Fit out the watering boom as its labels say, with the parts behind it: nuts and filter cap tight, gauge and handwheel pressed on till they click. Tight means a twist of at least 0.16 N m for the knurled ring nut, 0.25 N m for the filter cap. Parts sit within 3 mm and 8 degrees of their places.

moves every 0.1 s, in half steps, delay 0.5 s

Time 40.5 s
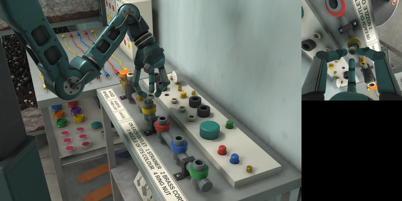C528 R492626495499600500418500557028t500478650i522513652m484510651e436598469

R514526514m498501501
R508520506m498501501
R504512502
hold
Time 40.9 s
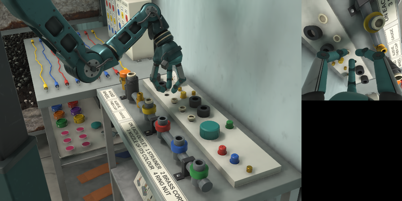C528 R506632508499600499422500563027t500477652i518511651m481511651e445591478

hold
hold
R498512500
R500524500
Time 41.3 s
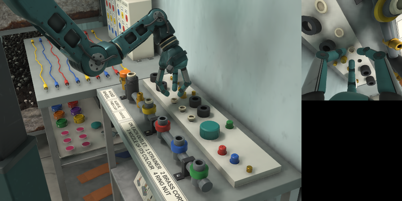C528 R509636511500600500423500564033t500475652i521512652m479512652e446590479

R500530500498500500500
R500526500
R500520500
R500514500
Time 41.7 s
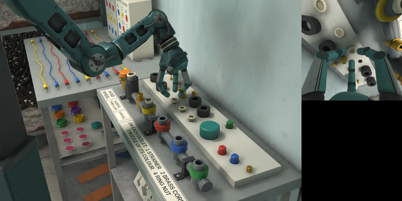C528 R509637511500600500423500564033t500475652i521512652m478512652e446590479

R500508500
hold
hold
R500502500t500504500i496498500m504498500
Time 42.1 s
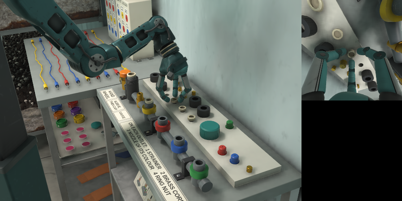C528 R508643511500600499423500564033t500475652i521512652m478512652e446591478

hold
Rt500504500
Ri498499499m502499499
Rt500507497i491495496m508495496
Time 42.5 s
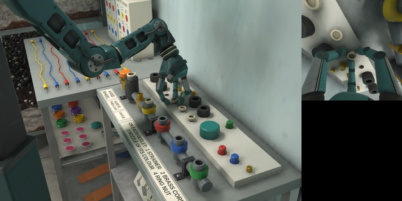C528 R509644511500600500423500564033t500475652i521512652m479512652e446591478

Rt500511495i486492493m514492493
R500498500t500512495i485491493m515492493
R500490500
R500480500
